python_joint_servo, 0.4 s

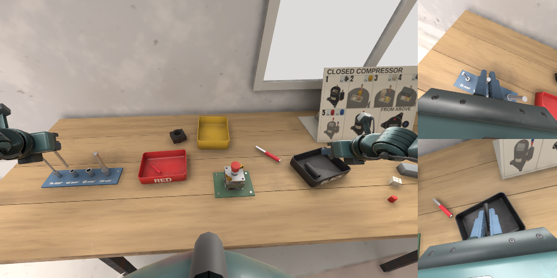R joints 99 75 -123 101 -119 32 41, 533 -407 85, 63 6 -78, 7 -100 -2, 10. L joints 10 83 -18 114 -135 55 -125, 494 466 150, 68 20 -71, 28 -96 -1, 7. Torso joints 389. Base. Head 0 42. Camera 113 0 524, 74 0 -67, 0 -100 0
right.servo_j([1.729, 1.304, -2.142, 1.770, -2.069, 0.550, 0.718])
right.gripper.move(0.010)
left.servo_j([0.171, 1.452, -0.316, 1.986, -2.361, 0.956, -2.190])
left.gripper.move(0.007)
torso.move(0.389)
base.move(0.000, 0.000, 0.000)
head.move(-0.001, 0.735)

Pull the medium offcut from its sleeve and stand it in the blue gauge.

right.servo_j([1.601, 1.259, -2.133, 1.708, -2.215, 0.452, 0.845])
right.gripper.move(0.000)
left.servo_j([0.144, 1.425, -0.332, 1.967, -2.424, 0.915, -2.165])
left.gripper.move(0.000)
